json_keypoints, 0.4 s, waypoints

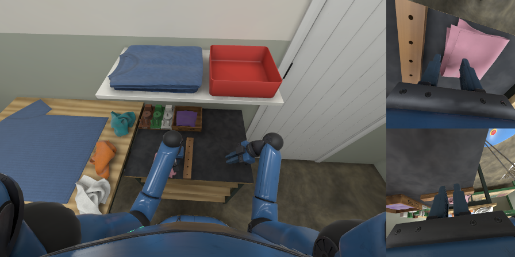R 430 -157 89, 0 60 -80, -100 0 0, 15. L 425 123 49, 3 10 -99, -8 99 10, 40. Head 3 54. Camera 103 4 794, 58 3 -81, 5 -100 0
{"right": {"points": [429.7, -229.6, 185.2, 447.5, -157.3, 89.5, 412.1, -157.2, 89.5]}, "left": {"points": [421.8, 110.5, 168.6, 423.0, 152.2, 52.2, 427.6, 93.1, 46.3]}, "head": [0.051, 0.950]}

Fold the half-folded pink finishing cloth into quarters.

{"left": {"points": [428.3, 110.7, 133.8, 426.6, 151.6, 17.1, 429.0, 92.3, 11.5]}, "head": [0.053, 0.949]}
